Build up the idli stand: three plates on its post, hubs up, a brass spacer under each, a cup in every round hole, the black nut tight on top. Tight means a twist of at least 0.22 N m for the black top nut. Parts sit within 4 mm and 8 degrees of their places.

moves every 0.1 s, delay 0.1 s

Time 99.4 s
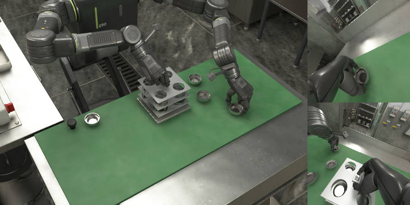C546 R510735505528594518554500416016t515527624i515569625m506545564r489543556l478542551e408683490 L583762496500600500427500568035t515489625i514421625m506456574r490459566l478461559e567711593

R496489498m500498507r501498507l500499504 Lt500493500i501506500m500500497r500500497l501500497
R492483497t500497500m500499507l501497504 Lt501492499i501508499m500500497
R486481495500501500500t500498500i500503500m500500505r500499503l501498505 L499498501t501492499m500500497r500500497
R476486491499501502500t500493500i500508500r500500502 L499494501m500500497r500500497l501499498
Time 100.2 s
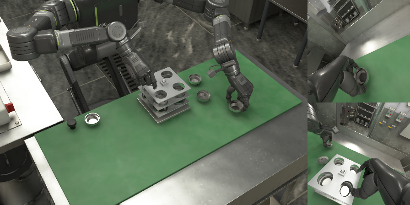C546 R494730498524596515554500416041t515509625i515585625m506544574r490541564l478539559e394680490 L582757496500600500427500568034t515488624i515422625m506456568r490460560l479461554e567709593

R451515484496500507500 L471462504m500499497r500499498e500480498
R451515485496500507500 L463462505
R451517484495500507500 L457464505
R452519485496500507500 L453469506
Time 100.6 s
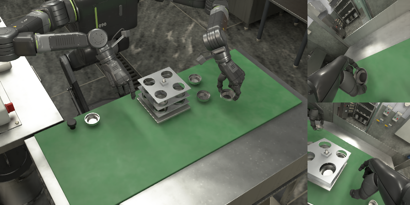C546 R474736492515598509554500416044t515506624i515587625m506544574r490541565l478539560e377683492 L570742497500600499427501568034t515488624i515422625m506455564r490459558l479459553e567702593

R453520485496500507500 L451473506
R454521485496500507500 L450476506r500499499l500499499
R455521486496500507500 L449479506e490484485
R460519488496500506500 L448481506
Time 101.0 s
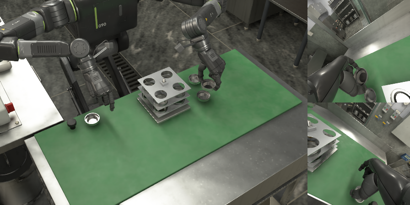C546 R455745485506600503554500416044t515506624i515587625m506544574r490541565l478539560e361690497 L550732499500600499427501568034t515488624i515422625m506455564r490458558l478459552e565697589

R467517490497500504500 L448485507
R477514494 L452491507
R487509497500500501500 L461497506
R496504499 L475502504
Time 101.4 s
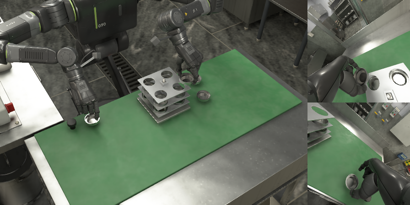C546 R442752481501600501554500416044t515506624i515587625m506544574r490541565l478539560e350695504 L530727502500600500427501568034t515488624i515422625m506455564r490458557l478458552e560692582

L487506503
L495505502
R500498502
hold
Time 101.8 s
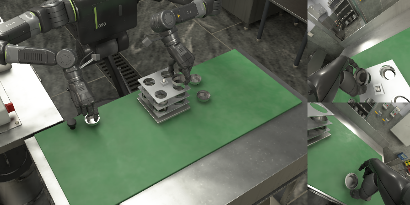C546 R442753480501600501554500416044t515506624i515587625m506544574r490541565l478539560e349696505 L525729502500600500427500568034t515488624i515422625m506455564r490458557l478458552e558693579

hold
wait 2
R501499501 L501499501500499500500
R502499502 L502499502
L502499502
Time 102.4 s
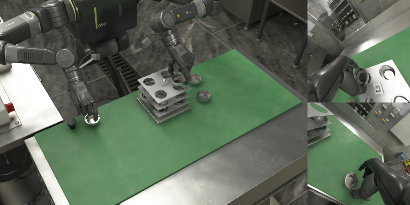C546 R442752480501600501554500416044t515506624i515587625m506544574r490541565l478539560e349696505 L525729502500600500426500568034t515488624i515422625m506455564r490458557l478458552e558693579

hold
hold
hold
R500508501 L500505501
R500517501499500501500 L500512501
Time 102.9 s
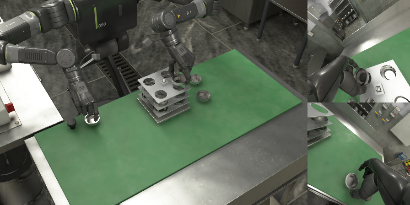C546 R442753481501600501554500416044t515506624i515587625m506544574r490541565l478539560e349696504 L525729502500600500426500567034t515488624i515422625m506455564r490458557l478458552e558693579

R501521501 L500515501
R501517501t500503500i500496500e503501497 L501512502t501494500i500505500
R500511501t500505500i500494500 L501507502t500498500i500502500
R500504501i500494500 L500504502t500501500i500499500
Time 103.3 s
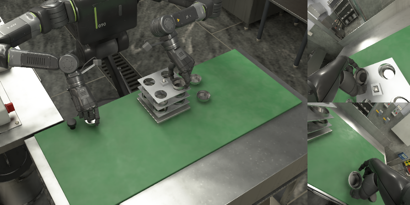C546 R442760481500600500554500416043t515507624i515586625m506544574r490541565l478539560e350697503 L525734502500600500426500567034t515488624i515421625m506455564r490458557l478458552e558696579

Rt500504500i500494500 Lt500502500i500499500
Rt500504500i500495500 Lt500502500i500498500
Rt500499500i500499500 Lt500503500i500498500
Rt500504500i500495500m500500499r500500499l501500499 L500498502t500505500i500494500m500500502r500500501l500501501
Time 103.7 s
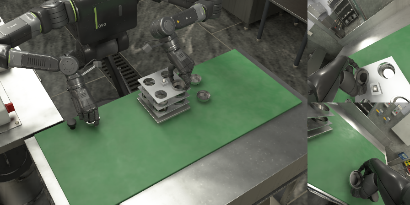C546 R442761480500600500554500416036t515511624i515580625m506544574r490541565l478539560e351697503 L525735502500600500426500567037t515490624i515420625m506455564r490458557l478458552e558697579

Rt501507500i501494500m500500497r500500497l501500497 L500493502t500504500i500494500m500501505r500500502l500502504e499493500
Rt501508500i501493500 L501487502t500502500m500500506r500502506l500501503
Rt501508499i501493499m500500497r500500497l501500497 L504480504m500500506r500501505l500500503
Rm500500497r499500497l501500497 L509477509499500501500m500501505l500500503
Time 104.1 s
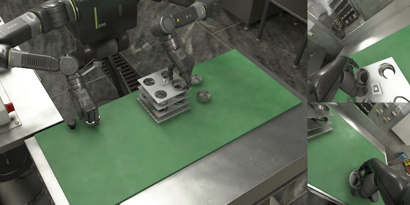C546 R442761480500600500554500416035t515511625i515579625m506544572r491541563l479539557e351697503 L525733502500600500426500567044t515494624i515414625m506456568r490459560l478460555e558694579

R501495502m500500497 L521480519497499502500r500500502l500500502
R502489502m500500497r500500497l500500498 L533487530496498504500m500501502r500500502l500500502
R506479504 L541495538495497505500m500500501r500500502e530506553
R511471507m500500497r500501498l500501498 L544500541494497506500r500500502
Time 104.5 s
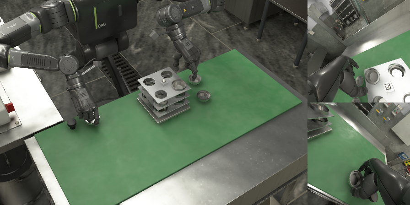C546 R442759481500600500554500416035t515512624i516579625m506544568r490540560l479539554e351696503 L534726510497600496425500566044t515494624i515413625m506457574r490459564l478460558e567694594

R519464511 L545504541494497506500
R527461515 L543506539494497505500l501501502
R535462518 L539508536494497504500
R540465521m500501499r500501499l500501499e545470483 L534508532495497503500l501501501
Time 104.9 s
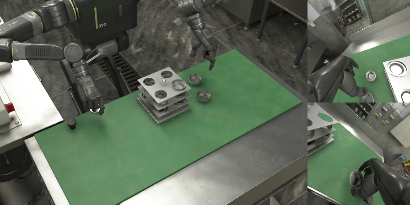C546 R449747484500600500554500416035t515512624i516579625m506544565r490541558l479540553e357691500 L550727524490599488422500563044t515494624i515413625m506457574r490460566l478460559e574698613

R543470523 L525506523e502503536
R544473523 L515503514499500501500
R545476523 L506500506
R546480524 L501501503
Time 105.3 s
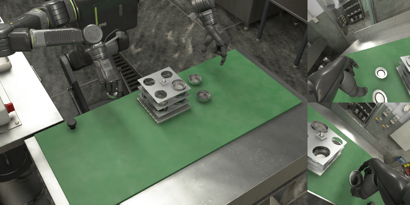C546 R466734493500600500554500416035t515512624i516579625m506545564r490542557l478541552e376679494 L561730533488598483421501561044t515494624i515413625m506457574r490460566l479461560e575701629

R547482525
R546485525
R542491523
R536497520
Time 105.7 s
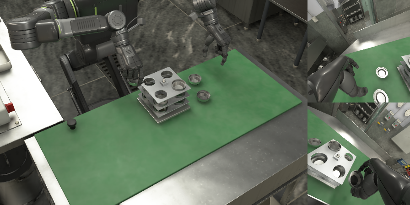C546 R485728502499600500554500416036t515512624i516579625m506545564r490542557l478541552e399672493 L561730534487598483421500561044t515494624i515413625m506457574r490460566l479461560e575701630

R524503513
R512505507
R503504502
hold
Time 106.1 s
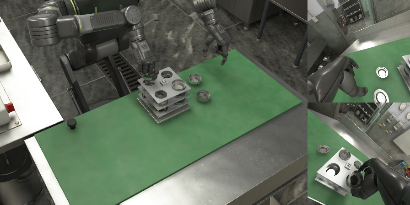C546 R497728508499600500554500416036t515512624i516579625m506545564r490542557l478541552e412671494 L561730534487598483421500561044t515494624i515413625m506457574r490460566l479461560e575701630

hold
hold
hold
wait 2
R497499499 L497498499
